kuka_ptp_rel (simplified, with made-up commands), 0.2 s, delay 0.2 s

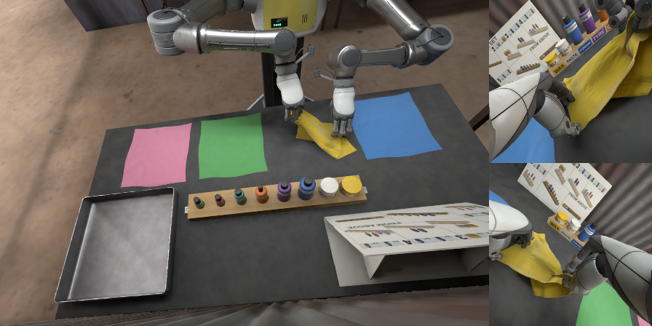R joints 92 51 -77 111 -116 76 -101, 580 -53 107, 0 0 -100, 100 9 0, 0, tips 16 37 133, 23 51 135, 6 52 135, -12 51 131. L joints 56 47 -65 130 31 -92 83, 587 97 22, 5 0 -100, -100 8 -5, 46, tips 13 -19 134, 25 -81 136, 7 -82 136, -11 -83 131. Torso joints 636. Base. Camera 1118 -180 759, -50 -8 -86, 6 99 -12

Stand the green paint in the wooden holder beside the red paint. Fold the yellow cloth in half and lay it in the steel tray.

L: PTP_REL {A1 -0.13, A2 -0.06, A3 -0.10, A4 -0.08, A5 -0.19, A6 0.08, A7 0.01}
L: GRIP(45.9)
L: SET_index({index_x -1.0, index_y -0.1, index_z 0.0})
